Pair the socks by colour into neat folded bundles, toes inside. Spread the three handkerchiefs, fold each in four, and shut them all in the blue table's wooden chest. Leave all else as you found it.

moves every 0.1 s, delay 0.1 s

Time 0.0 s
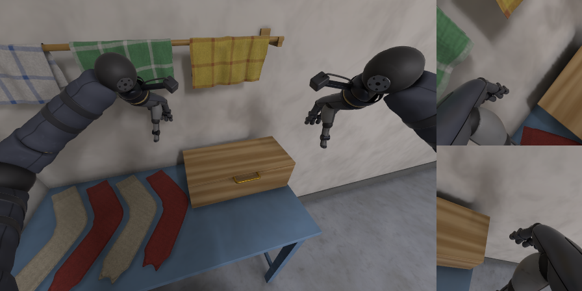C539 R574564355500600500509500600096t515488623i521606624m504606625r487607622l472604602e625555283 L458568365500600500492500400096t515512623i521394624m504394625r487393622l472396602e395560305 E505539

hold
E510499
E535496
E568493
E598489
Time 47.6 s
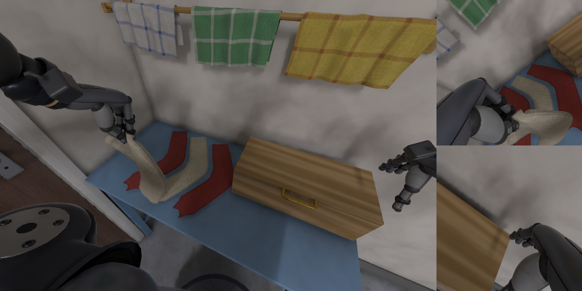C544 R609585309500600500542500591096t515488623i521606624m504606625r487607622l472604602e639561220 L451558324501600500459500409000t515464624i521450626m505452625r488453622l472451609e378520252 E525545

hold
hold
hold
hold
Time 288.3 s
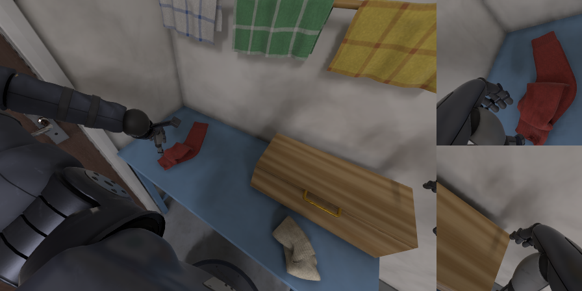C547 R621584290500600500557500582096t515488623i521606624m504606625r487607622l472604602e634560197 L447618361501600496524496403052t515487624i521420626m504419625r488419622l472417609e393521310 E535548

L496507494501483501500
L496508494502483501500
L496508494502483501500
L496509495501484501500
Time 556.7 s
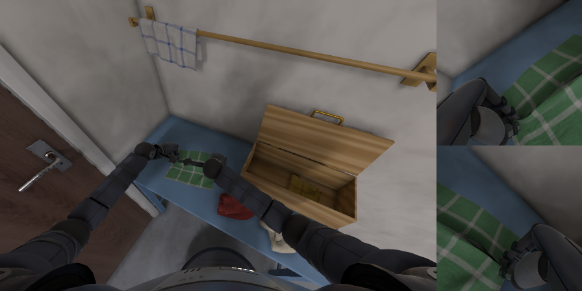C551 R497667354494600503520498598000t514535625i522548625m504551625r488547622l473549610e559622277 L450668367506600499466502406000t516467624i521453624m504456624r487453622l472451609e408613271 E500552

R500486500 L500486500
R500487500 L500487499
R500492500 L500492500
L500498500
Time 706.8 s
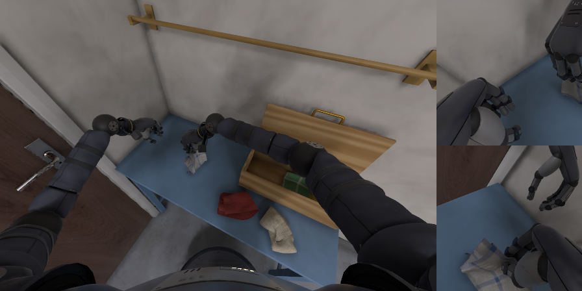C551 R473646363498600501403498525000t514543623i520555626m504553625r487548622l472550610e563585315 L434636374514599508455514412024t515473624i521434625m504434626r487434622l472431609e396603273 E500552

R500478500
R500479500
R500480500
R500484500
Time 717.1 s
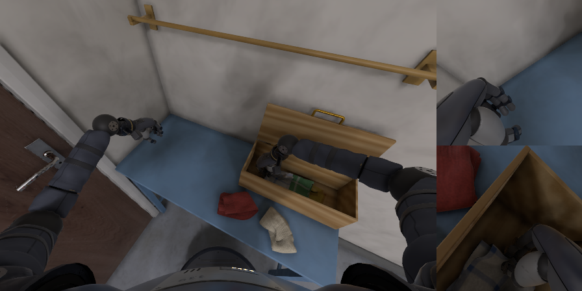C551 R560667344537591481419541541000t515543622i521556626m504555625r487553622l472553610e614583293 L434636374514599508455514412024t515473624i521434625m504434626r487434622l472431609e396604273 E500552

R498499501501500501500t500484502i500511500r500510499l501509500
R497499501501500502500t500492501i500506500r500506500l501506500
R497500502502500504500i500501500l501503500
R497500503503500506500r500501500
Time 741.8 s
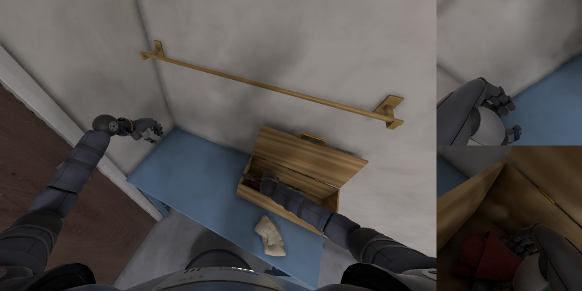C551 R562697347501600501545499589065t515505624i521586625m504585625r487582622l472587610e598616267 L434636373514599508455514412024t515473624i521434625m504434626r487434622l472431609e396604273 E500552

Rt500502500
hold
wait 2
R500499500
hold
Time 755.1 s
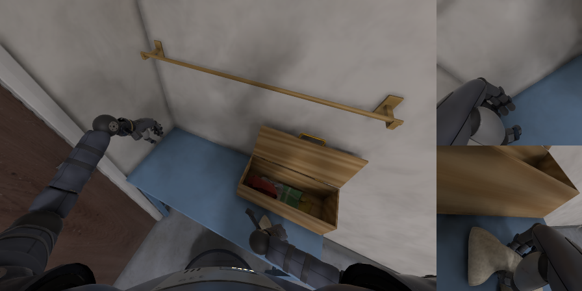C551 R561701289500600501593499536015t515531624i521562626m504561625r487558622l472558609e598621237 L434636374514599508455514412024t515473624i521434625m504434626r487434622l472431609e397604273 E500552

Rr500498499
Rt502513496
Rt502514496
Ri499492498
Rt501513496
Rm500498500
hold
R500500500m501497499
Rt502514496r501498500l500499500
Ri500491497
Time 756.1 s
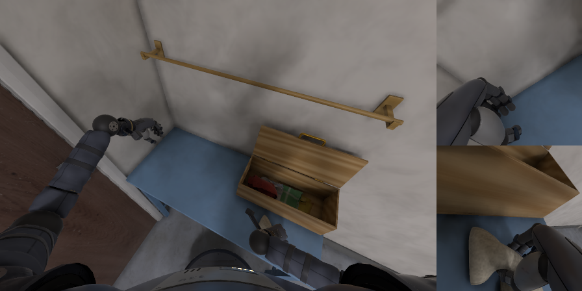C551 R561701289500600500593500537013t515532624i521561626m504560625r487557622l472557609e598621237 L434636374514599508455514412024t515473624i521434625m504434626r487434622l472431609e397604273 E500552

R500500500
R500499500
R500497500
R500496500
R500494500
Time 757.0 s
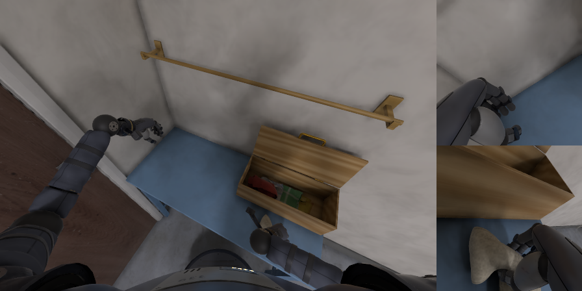C551 R561696289500600500593500537013t515532624i521561625m504560625r488557623l472557609e600620236 L434636373514599508455514412024t515473624i521434625m504434626r487434622l472431609e397604273 E500552

R501485500
R500484500
R500484500
R500490500
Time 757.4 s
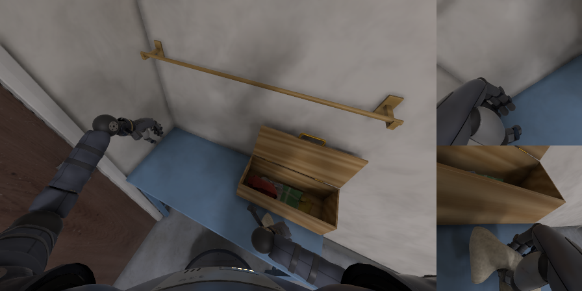C551 R561689289500600500593500537013t515532624i521561625m504560625r488557623l472557609e601619236 L434636373514599508455514412024t515473624i521434625m504434626r487434622l472431609e396604273 E500552

R500497500
hold
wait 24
R500493500499500501500e505497503
R501486500498500503500
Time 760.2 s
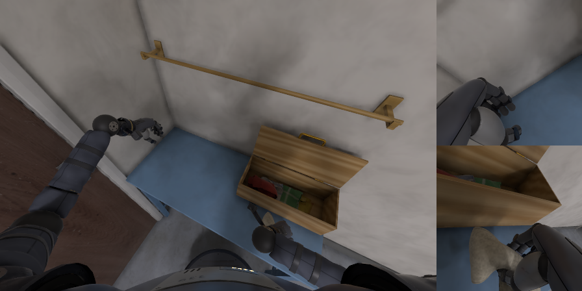C551 R561687289500600500593500537013t515532624i521561625m504560625r488557623l472557609e602618236 L434636373514599508455514412024t515473624i521434625m504434626r487434622l472431609e397604273 E500552

R502481501498499505500
R502477502498498506500
R503476502498497505500
R504477503498496505500
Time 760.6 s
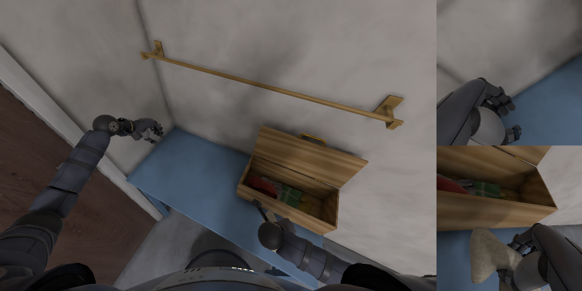C551 R561678289493600497592508538013t515532624i521560625m504560625r488557623l472557609e608614236 L434636373514599508455514412024t515473624i521434625m504434626r487434622l472431609e397604273 E500552

R505479504497496505500
R506480506497496505500e517487507
R509480509497495505500r500498499
R511480512497494506500
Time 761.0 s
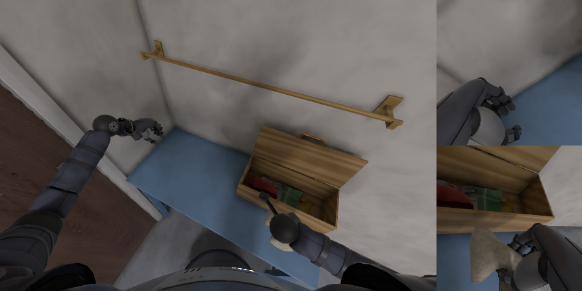C551 R564668291485599492588517544013t516532624i521560625m504560625r488557623l472557609e615609239 L434636374514599508455514412024t515473624i521434625m504434626r487434622l472431609e397604273 E500552

R513481514497493506500
R515482515497492505500
R516485516498492504500
R515489517499493503500
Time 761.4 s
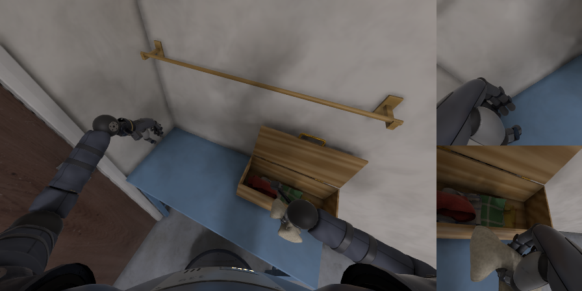C551 R569661297479597486582525551013t516532624i521560625m505560624r487556622l472557609e622602241 L434636373514599508455514412024t515473624i521434625m504434626r487434622l472431609e397604273 E500552

R515494516500493501500
R516498516501493500500
R517499516501493499500
R517498517502493498500
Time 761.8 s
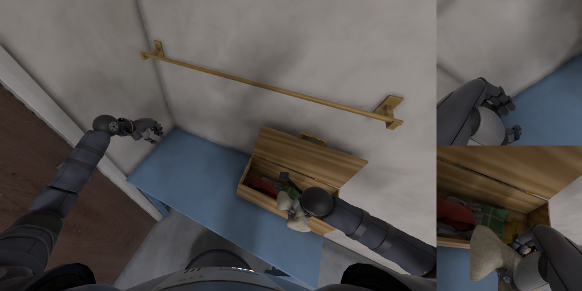C551 R577658305479596483575527561012t517532624i521560625m505560624r487556622l472557609e628593244 L434636373514599508455514412024t515473624i521434625m504434626r487434622l472431609e397604273 E500552

R518499517503492497500t500515495
R518499517504492497500
R518499517504493497500
R517499517503494496500
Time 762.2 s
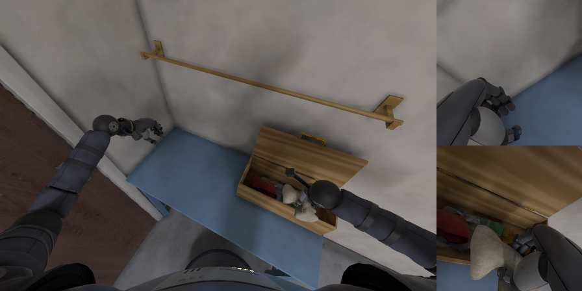C551 R585657313485598486568521570012t517533624i521560625m505560624r487556622l472557609e631589245 L434636373514599508455514412024t515473624i521434625m504434626r487434622l472431609e397604273 E500552

R516500516503495496500
R515501515504495496500
R515504516505495496500
R515509516505495496500
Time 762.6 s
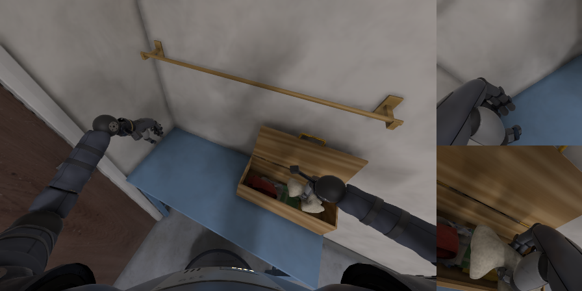C551 R592658320492599490563513577012t518533624i521561625m505560624r487556622l472557609e632587246 L434636373514599508455514412024t515473624i521434625m504434626r487434622l472431609e397604273 E500552

R515513515505495496500t499514496
R514517514505496497500
R510519511505497497500e496507501
R507520508504498497500m500497499
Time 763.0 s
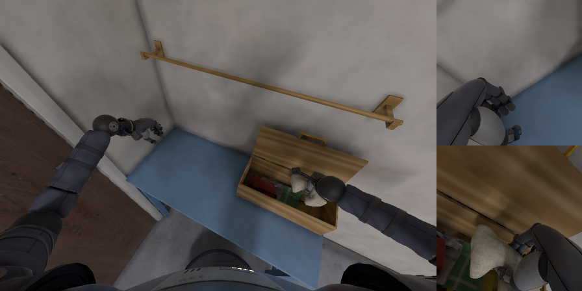C551 R598663326497600496558505581012t518533624i521561625m505560624r487556622l472557609e631588247 L434636373514599508455514412024t515473624i521434625m504434626r487434622l472431609e396604273 E500552

R505520505503499498500
R503521502502500499500
R502523501
R500523501
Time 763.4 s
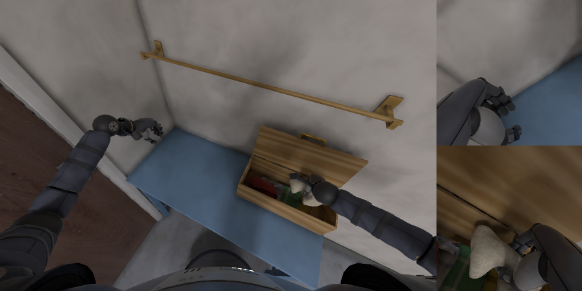C551 R601674329500600500557499582012t518533624i521561625m504560625r487556622l472557609e628595246 L434636373514599508455514412024t515473624i521434625m504434626r487434622l472431609e397604273 E500552

R500520501
R500514500
R500507500
hold
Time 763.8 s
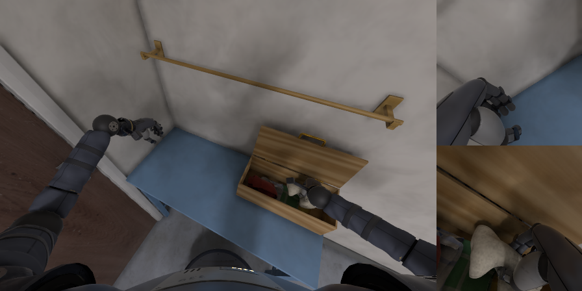C551 R601682329500600500557499582012t518533624i521561625m504560625r487556622l472557609e625598246 L434636373514599508455514412024t515473624i521434625m504434626r487434622l472431609e396604273 E500552

hold
hold
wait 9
R500501500
R499503499501499499500
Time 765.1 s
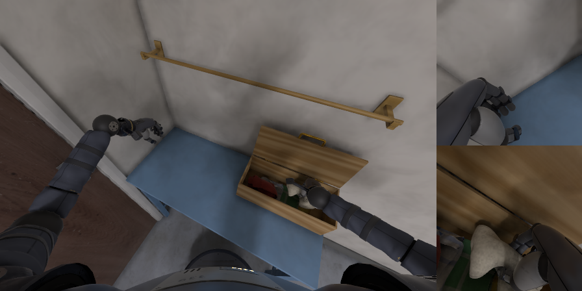C551 R601682329500600501557499582012t518533624i521561625m504560625r487556622l472557609e625598246 L434636373514599508455514412024t515473624i521434625m504434626r487434622l472431609e396604273 E500552

R499504499
R499505499500499500500
R499505499500498500500
R499505499
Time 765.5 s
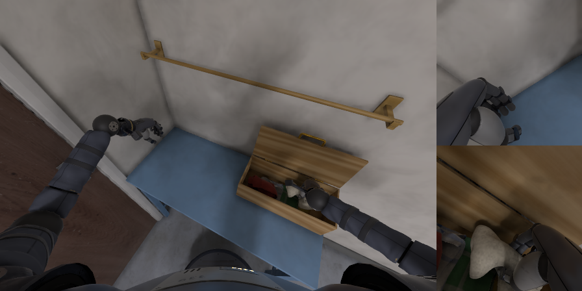C551 R600684329501600501555498583012t518534624i521561625m504560625r487556622l472557609e624599246 L434636373514599508455514412024t515473624i521434625m504434626r487434622l472431609e397604273 E500552

R500505499
R500505499501499500500
R500506499
R500506499
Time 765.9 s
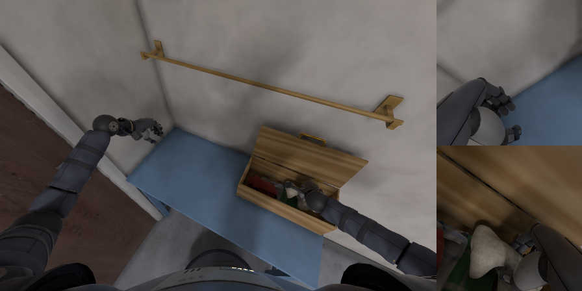C551 R600686329501600502554498584012t518534624i521561625m504560625r487556622l472557609e623600246 L434636373514599508455514412024t515473624i521434625m504434626r487434622l472431609e397604273 E500552

R500505500
R499505500
R499505500
R500506500
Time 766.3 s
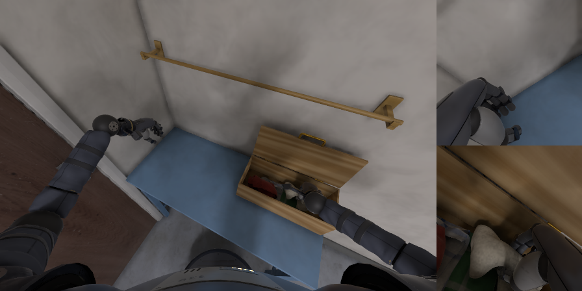C551 R600689329501600502554498584012t518534624i521561625m504560625r487556622l472557609e622602246 L434636373514599508455514412024t515473624i521434625m504434626r487434622l472431609e396604273 E500552

R501506500
R500505500e500500503
R500505500
R500505500
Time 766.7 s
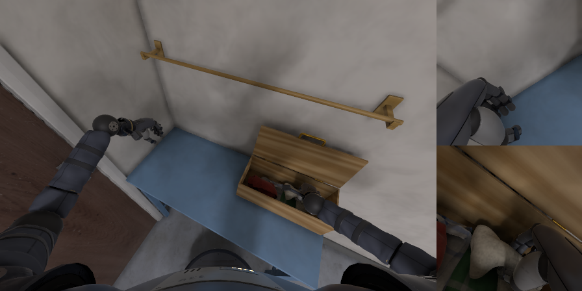C551 R600691329501600502554498584012t518534624i521561625m504560625r487556622l472557609e621602246 L434636373514599508455514412024t515473624i521434625m504434626r487434622l472431609e396604273 E500552

R499505500
R500505500
R501505500
R500505500
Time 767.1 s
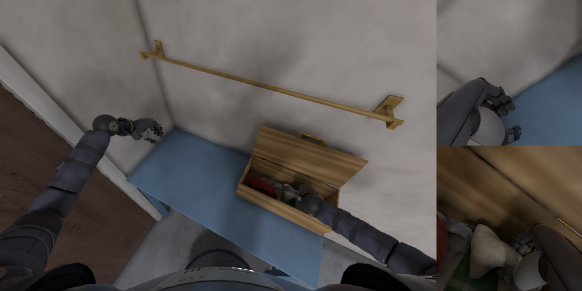C551 R600694329501600502554498584012t518534624i521561625m504560625r487556622l472557609e620604247 L434636373514599508455514412024t515473624i521434625m504434626r487434622l472431609e397604273 E500552

R500505500
R500505500
R500504500
hold
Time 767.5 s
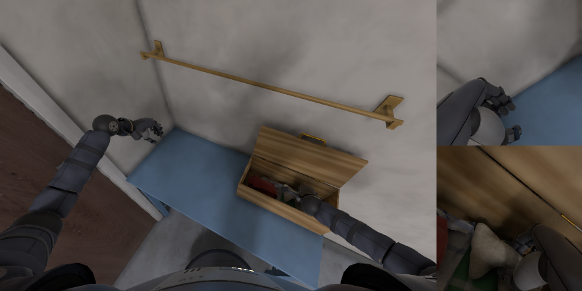C551 R600696329501600502554498584012t518534624i521561625m504560625r487556622l472557609e619605247 L434636373514599508455514412024t515473624i521434625m504434626r487434622l472431609e396604273 E500552

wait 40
Rt498506498i499497499m500502500r500504500l499505501
Rt497491500i500510500m500513501r500516501l499516501
Rt497480500i500519500m500520501r500520500l501520501
Rt498479500i500519500m500518500l500518500
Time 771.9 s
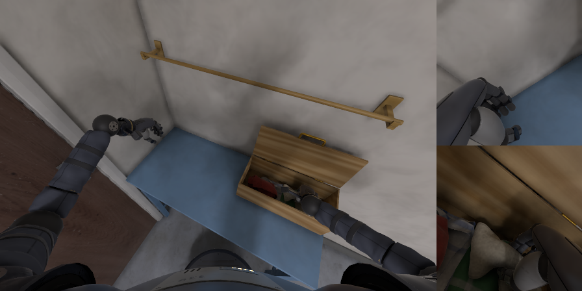C551 R600696329501600502554498584023t516529624i521567626m504568625r487566623l471567611e619605247 L434636373514599508455514412024t515473624i521434625m504434626r487434622l472431609e397604273 E500552

Rt499485500r500510499l501512499
Rt500494500i500504500r500507499l500508499
Rt500499500
hold
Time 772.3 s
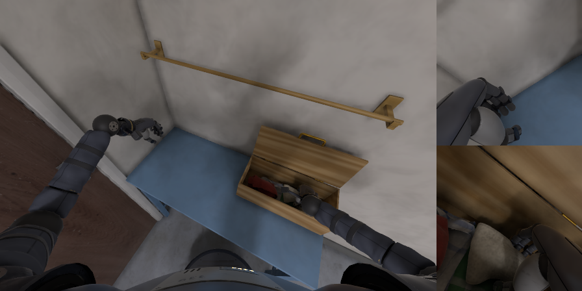C551 R600696329501600502554498584056t515511624i521582626m504582625r487581622l472583610e619605247 L434636373514599508455514412024t515473624i521434625m504434626r487434622l472431609e396604273 E500552

hold
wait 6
R500499500
hold
R500500499
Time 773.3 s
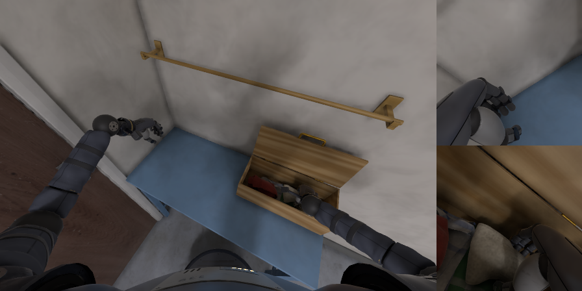C551 R600696329501600502554498584055t515512624i521582626m504582625r487582621l472584610e619605247 L434636373514599508455514412024t515473624i521434625m504434626r487434622l472431609e396604273 E500552

hold
hold
R499499500
R499499499
R500498499
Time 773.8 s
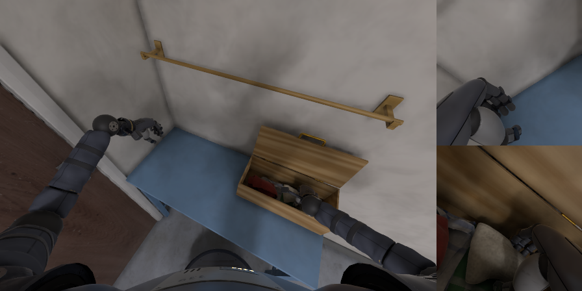C551 R600696329501600502554498584055t515512624i521582626m504582625r487582621l472584610e619605247 L434636373514599508455514412024t515473624i521434625m504434626r487434622l472431609e396604273 E500552

R500497500
R500494499
R500491499
R499487499
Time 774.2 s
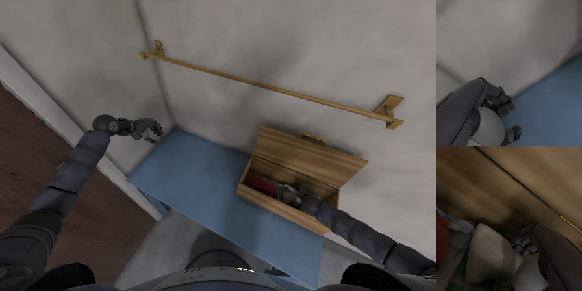C551 R600694328501600502554498584055t515512624i521582626m504582625r487582621l472584610e620604246 L434636373514599508455514412024t515473624i521434625m504434626r487434622l472431609e396604273 E500552

R500483499
R500479499
R499477498
R499474499
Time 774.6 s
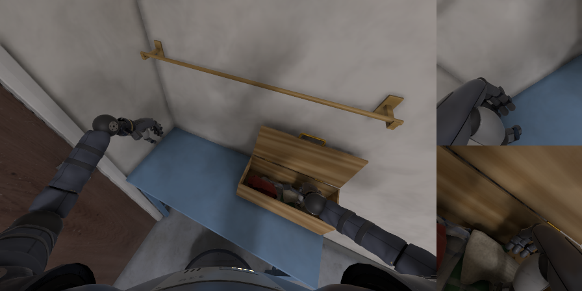C551 R600686328501600502554497584055t515512624i521582626m504582625r487582621l472584610e624599245 L434636373514599508455514412024t515473624i521434625m504434626r487434622l472431609e396604273 E500552

R500472499
R499471499e513482502
R498472499
R498472500
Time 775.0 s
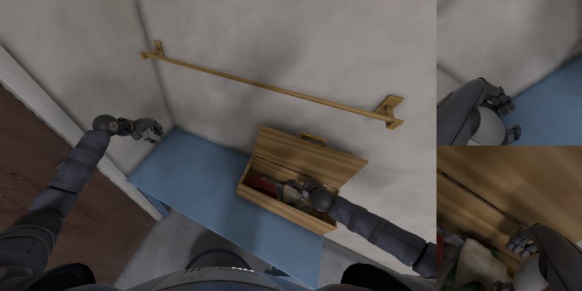C551 R599673327501600502554497584055t515512624i521582626m504582625r487582621l472584610e630592245 L434636373514599508455514412024t515473624i521434625m504434626r487434622l472431609e396604273 E500552

R498474500
R498484500
R499494500
hold
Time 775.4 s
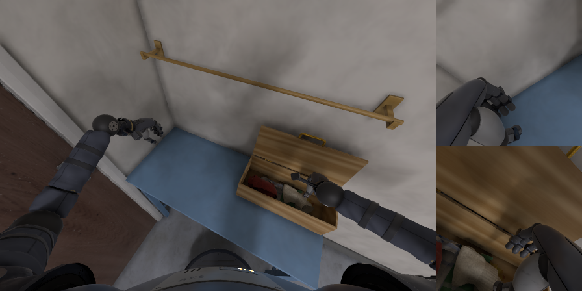C551 R598664327501600502554498584055t515512624i521582626m504582625r487582621l472584610e632588246 L434636374514599508455514412024t515473624i521434625m504434626r487434622l472431609e397604273 E500552

hold
R500501500t500504500i500497500m500497500r500497500l500498499
R499502501t500513500i500488500m500488500r500488500l500490499
R498503502500499499500r500488500l500489500
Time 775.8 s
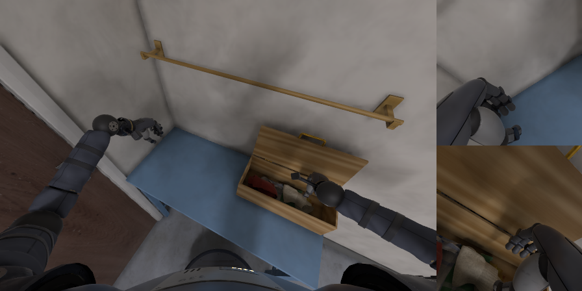C551 R598664328501600502554498584047t515516624i521578626m504578625r487578622l472580609e631588246 L434636373514599508455514412024t515473624i521434625m504434626r487434622l472431609e396604273 E500552

R497504503t500511500i500488500m500488500r500488500l500488500
R497504503t500503500m500495500r500495500l500494500
R498504503t500503500m500495500r500496500l500495500
R498504503501500500500t500500499i500498500m500499500
